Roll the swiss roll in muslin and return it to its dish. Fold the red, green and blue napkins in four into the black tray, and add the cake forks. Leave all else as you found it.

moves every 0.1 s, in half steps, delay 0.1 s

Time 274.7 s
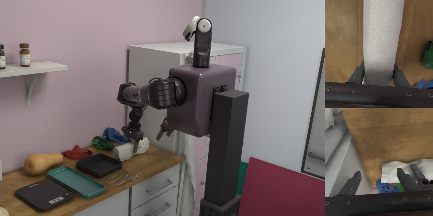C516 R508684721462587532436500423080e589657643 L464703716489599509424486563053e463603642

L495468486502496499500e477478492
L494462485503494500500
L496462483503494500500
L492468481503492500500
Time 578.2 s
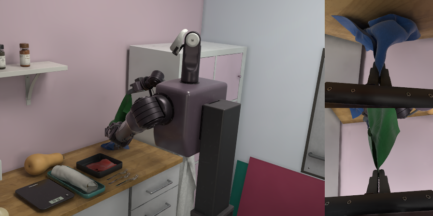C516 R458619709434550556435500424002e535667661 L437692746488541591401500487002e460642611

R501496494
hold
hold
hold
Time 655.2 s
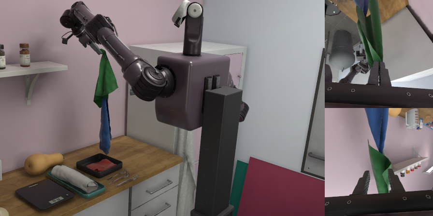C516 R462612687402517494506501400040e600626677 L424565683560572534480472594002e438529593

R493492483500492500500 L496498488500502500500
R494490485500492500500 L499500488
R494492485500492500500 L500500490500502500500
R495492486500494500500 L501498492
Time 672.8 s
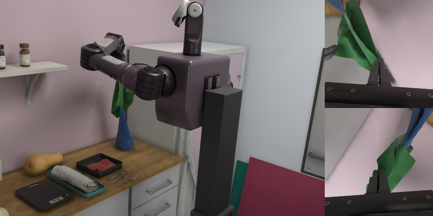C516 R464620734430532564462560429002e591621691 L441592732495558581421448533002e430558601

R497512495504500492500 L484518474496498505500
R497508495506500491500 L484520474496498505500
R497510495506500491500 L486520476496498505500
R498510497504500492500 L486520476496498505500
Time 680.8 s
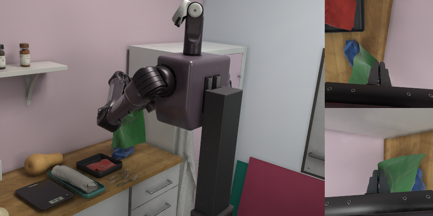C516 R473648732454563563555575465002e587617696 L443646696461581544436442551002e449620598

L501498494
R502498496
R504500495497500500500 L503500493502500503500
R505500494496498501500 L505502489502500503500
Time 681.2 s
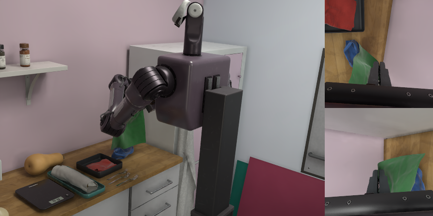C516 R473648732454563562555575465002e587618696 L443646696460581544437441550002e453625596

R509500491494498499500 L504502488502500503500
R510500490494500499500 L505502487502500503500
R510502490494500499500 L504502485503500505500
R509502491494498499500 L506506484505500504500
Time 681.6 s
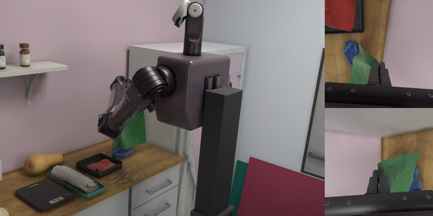C516 R475648730454566559556574462002e587621693 L444647694458579545438439549002e451625593

R510502490494498499500 L507506485505500504500
R512502489 L507506485503500505500
R512502489497500500500 L507504485503500505500
R510502490 L510504486505500504500
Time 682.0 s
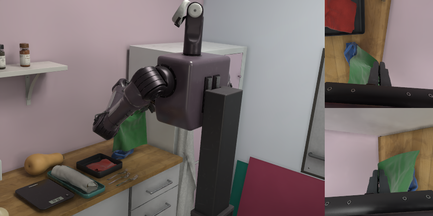C516 R477649729453568556557572460002e588623690 L445649691455576548440435547002e447625589

R509504489499498498500 L508506487505500504500
R509504489 L507506485503500505500
R509504489 L510506486503502505500
R511506488 L510508486505502504500
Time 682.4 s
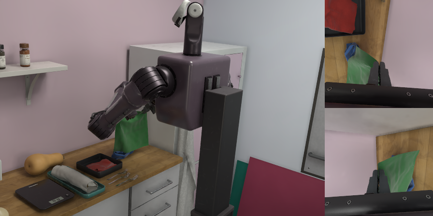C516 R479650727453569555557571459002e590623689 L447650689453573550443432545002e443624586

R512508486 L510508486505500504500
R512508486 L511508485505500504500
R512508486 L511508485505500504500
R514512485 L511510485505500504500
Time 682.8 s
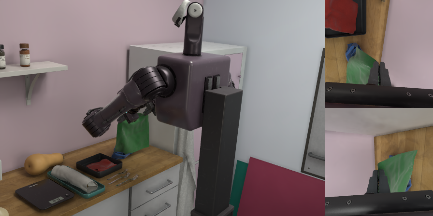C516 R482652725453569555557571459002e594620690 L449653687451569553445428543002e438621583

R514512485 L511510485505500504500
R515512487 L513510484505500504500
R514510485 L513510484503500505500
R514510485 L514510485502500503500
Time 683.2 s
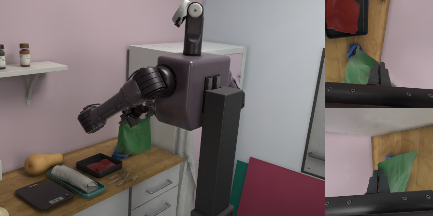C516 R485655723453569555557571459002e599615691 L452655684449566555447425540002e434617581

R514512485 L512510486
R514512485 L513512484503500500500
R512510486 L513510484
R512508486 L512508486
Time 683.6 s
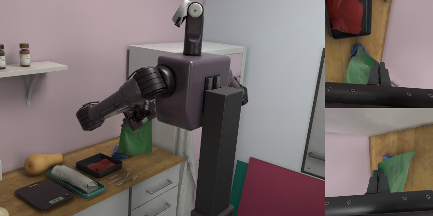C516 R488658720453569555557571459002e603609693 L455658681448564556448424538002e432614581

R514510485 L512510486
R515510487 L514510485
R514510485 L514510485
R513510484 L514510485
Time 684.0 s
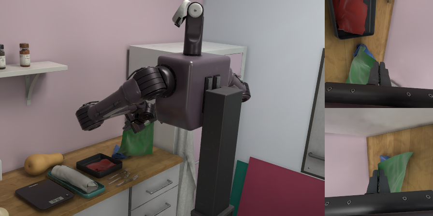C516 R491660718453569555557571459002e604606694 L458660679448564556448424539002e432614581

R513510484 L514510485
R512510486 L514510485
R514510485 L514508485
R514510485 L514510485
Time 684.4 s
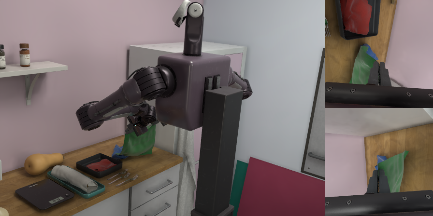C516 R493663715453569555557571459002e606602695 L461663676448564556448424539002e432614581

R514510485 L514510485
R514510485 L512510486
R514512485 L512510486
R514512485 L514512485
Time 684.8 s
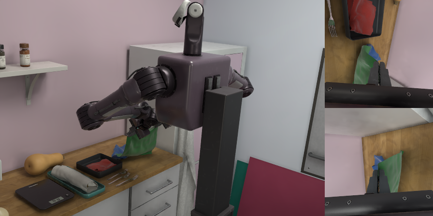C516 R496666713453569555557571459002e607599695 L464666674448564556448424539002e432614582

R514510485 L514510485
R516512484 L514512485
R515514482 L514512485
R515514482 L514514485
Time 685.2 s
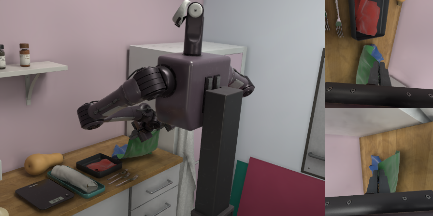C516 R500669710453569555557571459002e607598695 L467669671448564556448424539002e432614583

R514514485 L516514484
R514514485 L514514485
R514514485 L514514485
R514512485 L514512485
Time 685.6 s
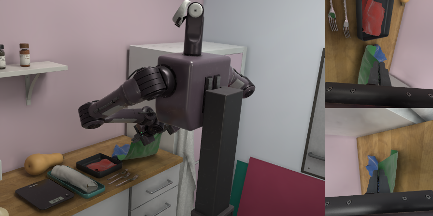C516 R503672707453569555557571459002e608600694 L470672668448564556448424539002e433613584

R514512485 L514512485
R514512485 L512512486
R512512486 L512512486
R512512486 L512512486
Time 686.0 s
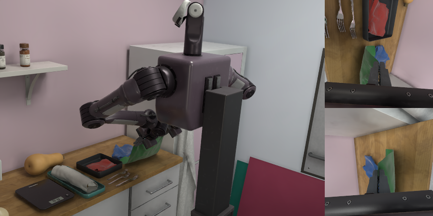C516 R506675705453569555557571459002e609600693 L473675666448564556448424539002e433613585

R514514485 L512514486
R514514485 L512514486
R511512485 L512512486
R511510488 L510510490
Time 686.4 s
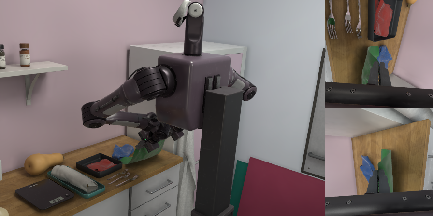C516 R509679702453569555557571459002e609602691 L476678663448564556448424539002e435614588

R508508490 L508508490
R504504492 L504506492
R503502493 L504502495
hold
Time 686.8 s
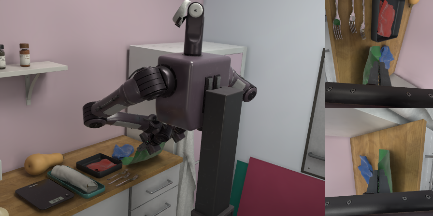C516 R510680701453569555557571459002e610603690 L477680662448564556448424539002e435614588

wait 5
R499498496 L499498496
R498498494 L498498494
R497498492 L499500491
R496498491 L499500488
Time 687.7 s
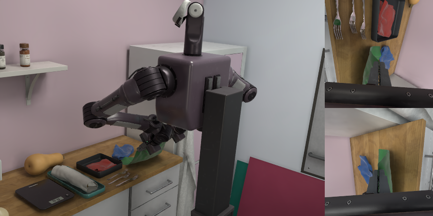C516 R510680701453569555557571459002e610604690 L477680662448564556448424539002e435614588

R495500489 L500498486
R492500489 L499498484
R492498489e492516496 L499500484
R494498487e492514496 L499500484
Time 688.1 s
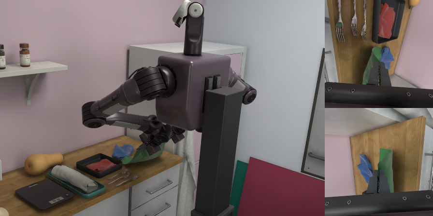C516 R509680699453569555557571459002e609606689 L477680659448564556448424539002e434613587

R492500486e493516493 L499500484
R494500487e494516492 L500500483
R495500489e495514493 L501500484
R496500491e495510496 L502500486
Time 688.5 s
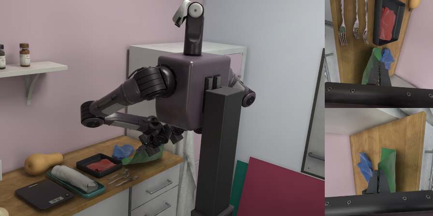C516 R507680697453569555557571459002e608610687 L477680656448564556448424539002e433613586

R497500492 L502500489
R499500491 L502502489
R499500491 L504502488
R499500491 L504500488
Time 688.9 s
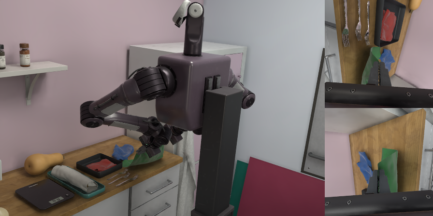C516 R506681696453569555557571459002e608611686 L477681654448564556448424539002e433613586

R500500490 L504500488
R500500490 L504502488
R500500490 L505502489
R501502492 L505502489
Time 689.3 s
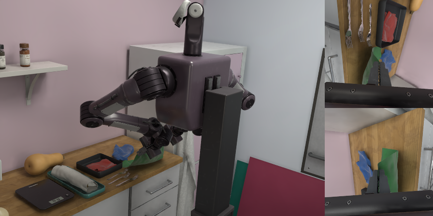C516 R506681694453569555557571459002e607613685 L478681652448564556448424539002e433613586

R501502492 L505502489
R501500492 L505500489
R501500492 L503500490
R501500492 L504500492
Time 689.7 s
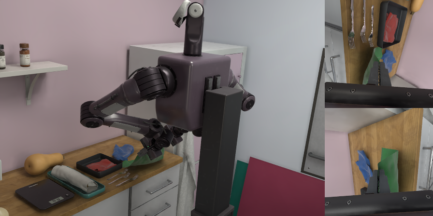C516 R506682693453569555557571459002e607614684 L479682650448564556448424539002e433613586

L503500493
hold
hold
hold
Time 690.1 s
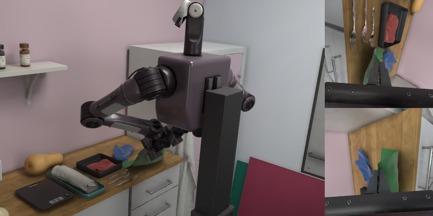C516 R506682693453569555557571459002e607614684 L479682649448564556448424539002e433613586

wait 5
L502500499
hold
hold
hold
L499500498
R500500497500502500500 L497500500498500501500
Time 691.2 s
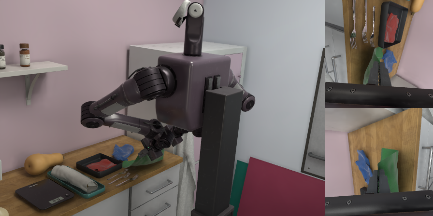C516 R507682693453569555557571459002e607614684 L479682650448564556448424539002e433613586

R503500500499502498500 L495500503497500500500
R504500502498502497500 L493500507496502498500
R502500503495502496500 L491498511495502496500
R502500503495502496500 L491500511492500496500
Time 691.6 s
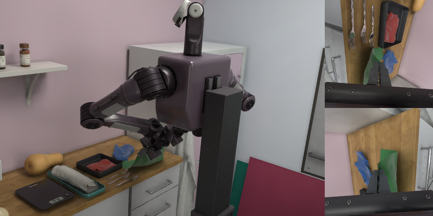C516 R507682693455571555558570457002e607614684 L478682651449566555448426541002e433614585

R503500505495502496500 L490500514492500496500
R503500505495502496500 L489500515492502496500
R503502505494502495500 L488500518492504496500
R503502505492502496500 L488500518491502494500
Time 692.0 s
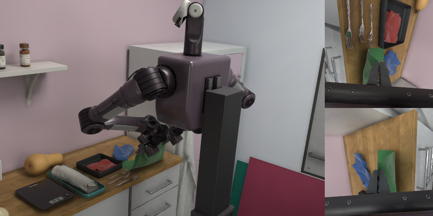C516 R508683696459575552559565453002e608610687 L475683656452572550445431547002e434618579

R502502506492502496500 L488500518491502494500
R503502505494502495500 L485500518489502495500
R503502505494502495500 L485500518489502495500
R502502503492502496500 L487500516492502496500
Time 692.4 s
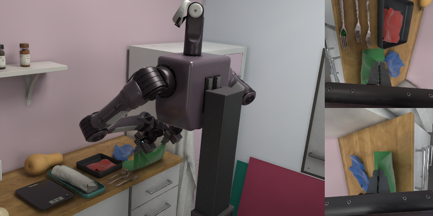C516 R508684698462579549561561449002e609606689 L472683661456578544443438553002e438625573

R500504503492504496500 L489500515492502496500
R500504503494504495500 L490500514491502494500
R500504503494502495500 L491500511492502496500
R500504503494502495500 L491500511492502496500
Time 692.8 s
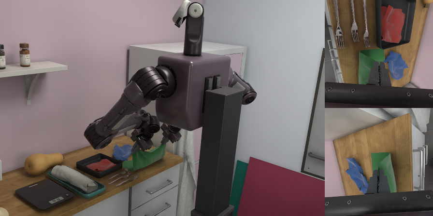C516 R508684699466582546561556445002e609606689 L470683664460582540441443558002e442629572

R497506502494502495500e499522484 L491504511490500497500
R495506503494502495500 L491506511490500497500
R493506505495502496500 L491506511492502496500
R495510503495502496500 L491506511491502494500
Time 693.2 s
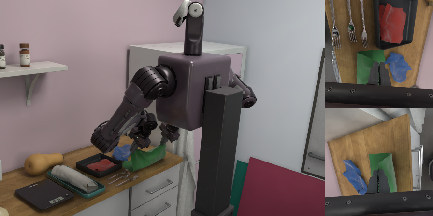C516 R507686701470586542562551441002e609612684 L468685668463586534440450563002e449634573

R493510505494502495500 L490508510491502494500
R493510505494504495500 L492510510492502496500
R492510506494504495500 L492510510492502496500
R492510506494502495500 L491510511492500496500
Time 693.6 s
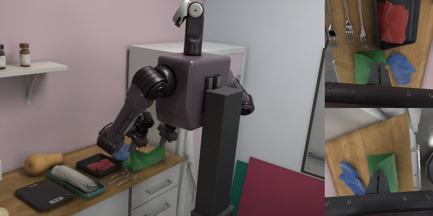C516 R506688703474588539563546437002e607618679 L466687670466590529440456566002e453635575

R493510505494502495500 L491510511492500496500
R495512506495502496500 L491510509489502495500
R493512505495502496500 L493510507489502495500
R493510505494504495500 L494512509492502496500
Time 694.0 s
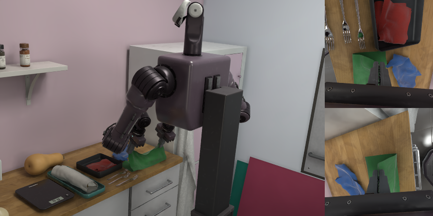C516 R504692705478591535563541434002e601628673 L464690673471593522438464570002e459636581

R493510505494504495500 L492512510492502496500
R493512505494502495500 L491512509491502494500
R493514507492502496500 L491514509491502494500
R495516506492504496500 L491514509489502495500
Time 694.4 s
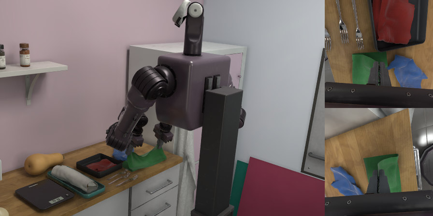C516 R502694706482593531563535431002e596633669 L462693675474595517438471573002e460635585

R495516506494504495500 L494514509489502495500
R495516503494502495500 L494516509489502495500
R493514505494502495500 L493518507491502494500
R495514503495502496500 L495516506492502496500
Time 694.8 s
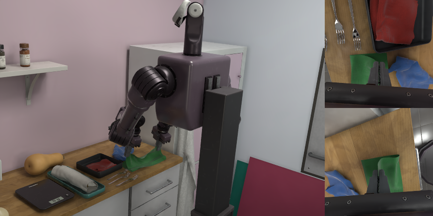C516 R501698708486596526563529428002e589638666 L460697678478597509439479576002e462633591

R494514502495502496500 L495516503493500497500
R496514501496502498500 L494514502495500496500
R497514502498502497500 L494516502
R500514503 L495516503496502498500
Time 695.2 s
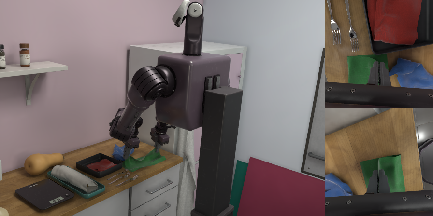C516 R500702709489597523562525426002e584640665 L459701680481598504438485577002e462630596

R498514501499500498500 L497516502
R497516502497502500500 L496516501499500498500
R498514501 L496514501499500498500
R499512498499500498500 L496512501
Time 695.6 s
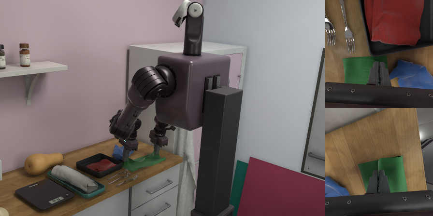C516 R499706710490597521562523425002e582639667 L458705681482598502439488578002e462628599

R497508500 L499508498499500498500
R497504500 L500506497
hold
hold
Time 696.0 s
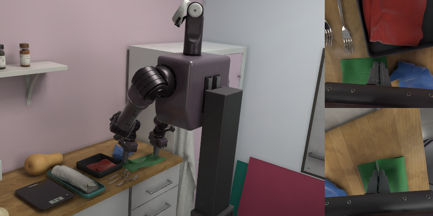C516 R499707711491597521562522425002e582639668 L457707681483599501439489578002e462627600

hold
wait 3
R499500498
R498500501499498498500 L500498497500498500500
R498498504499496498500 L500498497500496500500
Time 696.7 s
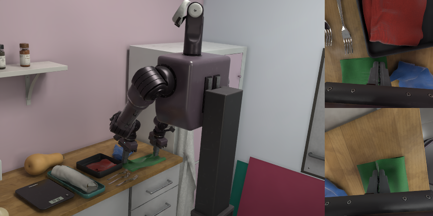C516 R499708711491597521563522425002e582639668 L457707681483599501438488578002e462627600

R496498505499496498500 L499498498500496500500
R495498506500496497500 L499500496500496500500
R495498506500494497500 L499500496500496500500
R496498505499494498500 L499500496502496499500
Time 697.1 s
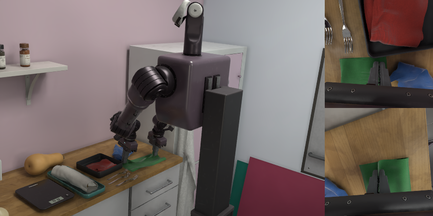C516 R498708713492598520566520428002e579640670 L457707681483599500436489576002e463627600

R497498507499494498500 L500498497502496499500
R497498507500496497500 L500498497501496502500
R496498505500496497500 L500500497501496502500
R497498502499496498500 L500500497500496500500
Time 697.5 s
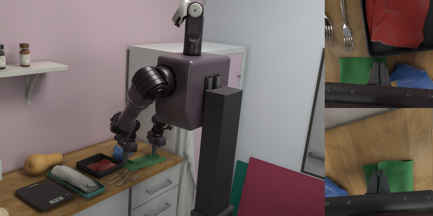C516 R497708715493598519569519430002e577640671 L457707681483598501434488574002e463627600

R497498502499498498500
L500498497500498500500
hold
R500498497500498500510 L501498494502500499510
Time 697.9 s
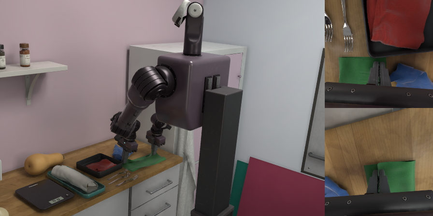C516 R496708716493598519570518431002e575640671 L457708682483598500432488572002e463627600

R500498497500498500505 L501498494502500499505
R500498497500500500508 L499498496500500500507
L500498497
hold
